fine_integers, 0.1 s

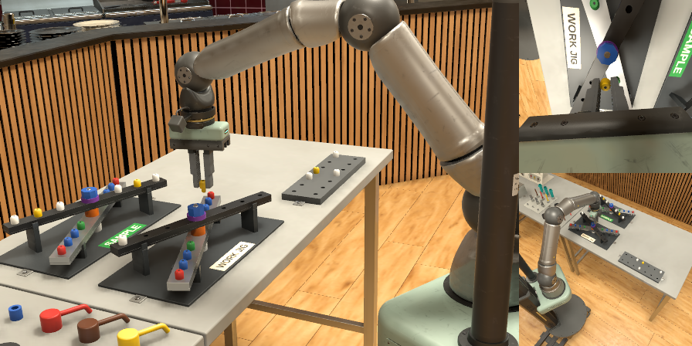R 524 293 942, 0 -1 -100, 79 61 -1, 15. Base. Camera -646 965 1422, 78 -54 -33, -58 -81 -4
52385,29346,94192,13807,28211,-98,1462,0,0,0

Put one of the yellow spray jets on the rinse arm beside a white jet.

51492,34396,94693,13806,28218,-60,0,5,-1,1
